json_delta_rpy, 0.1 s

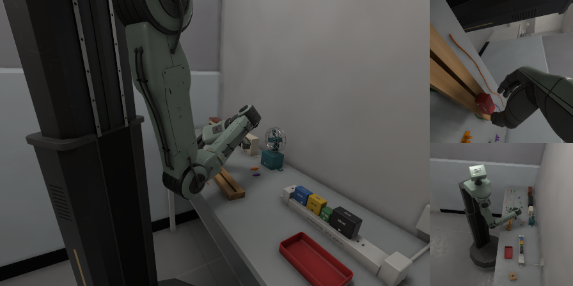R 47 429 936, -33 62 -71, -88 -47 0, 51, tips 19 21 149, 31 91 150, 8 91 150, -13 48 80. Base. Camera 332 -386 1287, -29 89 -36, 95 32 3

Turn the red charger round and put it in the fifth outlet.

{"arm": {"position": {"x": -0.3, "y": 0.1, "z": -0.9}, "rotation": {"roll": 0.0, "pitch": 0.2, "yaw": 0.4}}}
